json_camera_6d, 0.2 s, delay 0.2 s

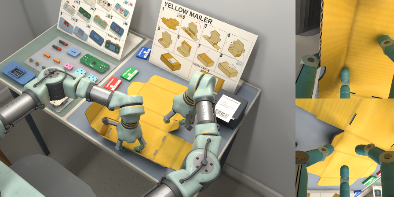R 102 72 1149, -29 47 83, -83 -56 3, 45, tips 0 -31 148, 26 15 147, -26 15 147. L -73 179 1142, -9 65 75, -21 -75 63, 61, tips 0 71 147, 14 -8 146, -26 -14 143. Base. Camera 1015, 0 -63 -78
{"right": {"position": [0.102, 0.072, 1.149], "rotation": [-0.476, 0.684, -0.552, -0.831, -0.556, 0.027], "gripper": 0.045, "thumb": [0.000, -0.031, 0.148], "index": [0.026, 0.015, 0.147], "middle": [-0.026, 0.015, 0.147]}, "left": {"position": [-0.073, 0.179, 1.142], "rotation": [-0.974, 0.104, -0.203, -0.211, -0.751, 0.626], "gripper": 0.061, "thumb": [0.000, 0.071, 0.147], "index": [0.014, -0.008, 0.146], "middle": [-0.026, -0.014, 0.143]}, "base": [0.000, 0.000, 0.000]}

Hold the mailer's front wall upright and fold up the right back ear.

{"right": {"position": [0.133, 0.099, 1.160], "rotation": [-0.468, 0.687, -0.556, -0.820, -0.572, -0.017], "gripper": 0.044, "thumb": [0.000, -0.030, 0.147], "index": [0.026, 0.015, 0.147], "middle": [-0.026, 0.015, 0.147]}, "left": {"position": [-0.076, 0.190, 1.149], "rotation": [-0.974, 0.079, -0.213, -0.203, -0.724, 0.659], "gripper": 0.076, "thumb": [0.000, 0.072, 0.147], "index": [0.014, -0.008, 0.147], "middle": [-0.035, -0.036, 0.146]}, "base": [0.000, 0.000, 0.000]}
